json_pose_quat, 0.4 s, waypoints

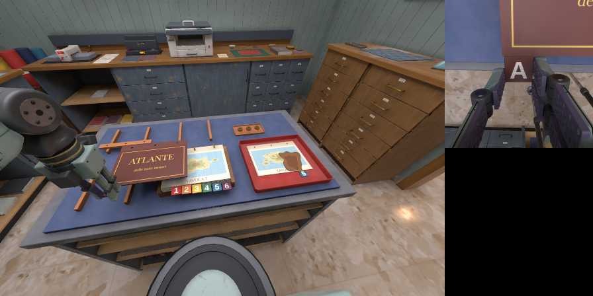R 482 265 984, 0 1 -100, 1 -100 -1, 29. Base. Camera 236 -13 1350, 70 -11 -71, -16 -99 0
{"arm": {"position": [0.482, 0.265, 0.984], "rotation": [0.005, -1.000, -0.006, 0.002], "gripper": 0.029}, "base": [0.000, 0.000, 0.000]}

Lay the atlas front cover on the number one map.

{"arm": {"position": [0.487, 0.166, 0.983], "rotation": [0.000, -1.000, -0.002, 0.003], "gripper": 0.020}}
